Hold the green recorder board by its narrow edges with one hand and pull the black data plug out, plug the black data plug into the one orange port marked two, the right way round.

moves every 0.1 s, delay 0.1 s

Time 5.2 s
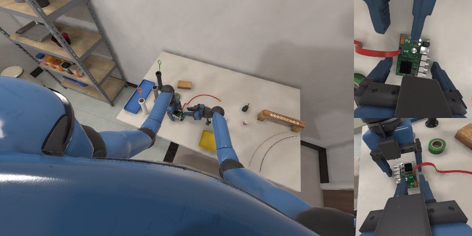C563 R519701366432562540551500586030e559646264 L503715367522597487449500414094e467645299

L500500500500500500460
L500500500500500500460
L500500500500500500460
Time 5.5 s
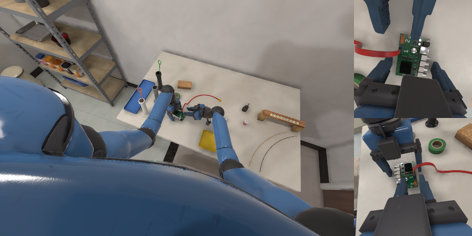C563 R519701366432562540551500586030e559646264 L503715367522597487449500414094e467645299

L500500500500500500460
L500499499500500500460
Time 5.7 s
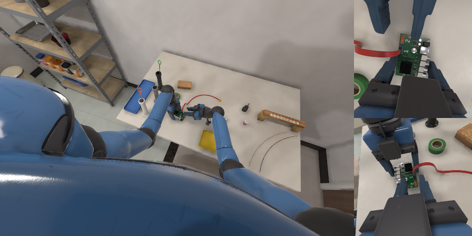C563 R519701366432562540551500586030e559646264 L503715367522597487449500414073e467645299

L500499499500500500490
L500501500500500500490
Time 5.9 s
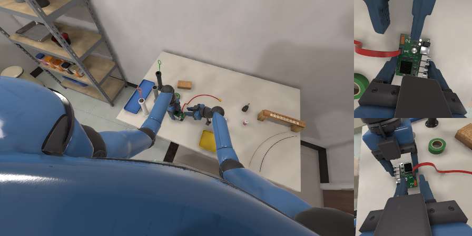C563 R519701366432562540551500586030e559646264 L503715367522597487449500414073e467645299

L500505500500500500490
L500508498
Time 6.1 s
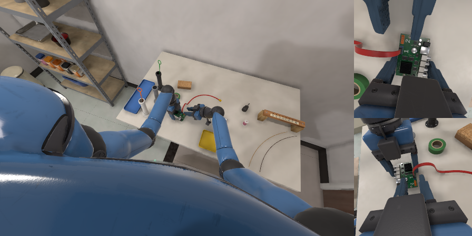C563 R519701366432562540551500586030e559646265 L503715367522597487449500414073e467645299

L500509498
hold
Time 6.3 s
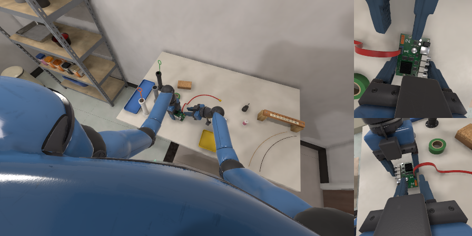C563 R519701366432562540551500586030e559646265 L503715368522597487449500414073e467645300

hold
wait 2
R493508506500500500490
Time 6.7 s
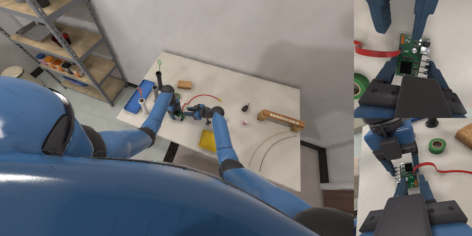C563 R519701366432562540551500586030e559646265 L503715368522597487449500414073e467645300

R485516511
R482519514
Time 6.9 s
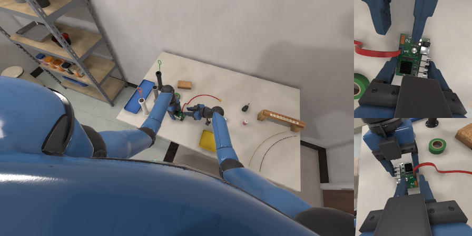C563 R518702367432562540551500586030e558646266 L503715368522597487449500414073e467645300

R484519513
R489513509
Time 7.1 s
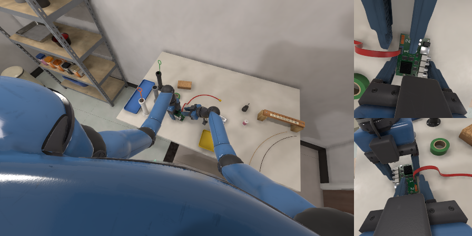C563 R513707370432561540551500586030e556642274 L503715368522597487449500414073e467645300

R494507505
hold
